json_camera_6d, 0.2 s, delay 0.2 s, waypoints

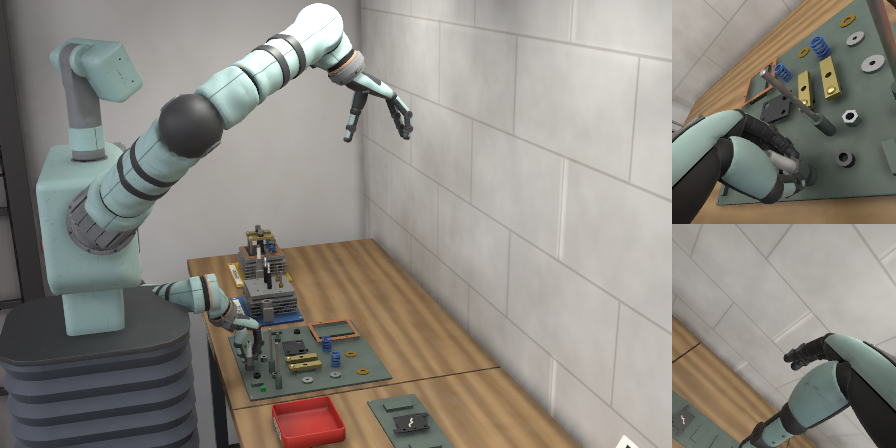R 69 -153 1433, 3 95 31, 97 -10 22, 81, tips 13 -10 103, 18 89 104, 3 90 105. L -192 292 1859, 3 95 30, -70 24 -68, 12, tips 12 -26 104, 20 -51 105, 5 -49 105. Base. Camera 1756, -3 -95 -30
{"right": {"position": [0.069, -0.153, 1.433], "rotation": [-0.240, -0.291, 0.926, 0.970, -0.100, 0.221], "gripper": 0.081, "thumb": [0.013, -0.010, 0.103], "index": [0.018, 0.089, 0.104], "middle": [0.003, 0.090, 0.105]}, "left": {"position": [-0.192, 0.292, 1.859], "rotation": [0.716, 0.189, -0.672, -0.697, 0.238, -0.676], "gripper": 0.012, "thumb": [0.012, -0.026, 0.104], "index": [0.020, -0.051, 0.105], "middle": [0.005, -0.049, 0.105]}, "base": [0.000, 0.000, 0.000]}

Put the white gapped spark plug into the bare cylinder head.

{"right": {"position": [0.069, -0.152, 1.432], "rotation": [-0.240, -0.290, 0.926, 0.970, -0.098, 0.221], "gripper": 0.081, "thumb": [0.013, -0.010, 0.103], "index": [0.018, 0.089, 0.104], "middle": [0.003, 0.090, 0.105]}, "left": {"position": [-0.192, 0.260, 1.861], "rotation": [0.716, 0.190, -0.672, -0.697, 0.239, -0.676], "gripper": 0.000, "thumb": [0.014, -0.037, 0.101], "index": [0.019, -0.044, 0.103], "middle": [0.005, -0.043, 0.103]}, "base": [0.001, 0.000, -0.001]}
